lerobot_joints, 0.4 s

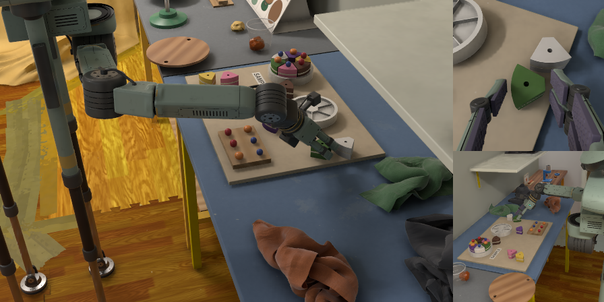R joints 95 100 -94 79 -48 57 -50, 720 -420 52, 61 28 -74, 41 -91 0, 54. Torso joints 561. Base. Camera 229 -1541 911, 18 79 -59, 97 -24 -3
{"j1.pos": 94.5, "j2.pos": 100.4, "j3.pos": -94.4, "j4.pos": 79.2, "j5.pos": -47.6, "j6.pos": 57.3, "j7.pos": -50.4, "grip.pos": 45, "t1.pos": 560.5, "forward.pos": 0.0, "left.pos": 0.0, "turn_left.pos": 0.0}

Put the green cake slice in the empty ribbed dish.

{"j1.pos": 94.5, "j2.pos": 100.4, "j3.pos": -94.4, "j4.pos": 79.1, "j5.pos": -47.6, "j6.pos": 57.3, "j7.pos": -50.4, "grip.pos": 28, "t1.pos": 560.5, "forward.pos": -0.1, "left.pos": -0.2, "turn_left.pos": 0.0}
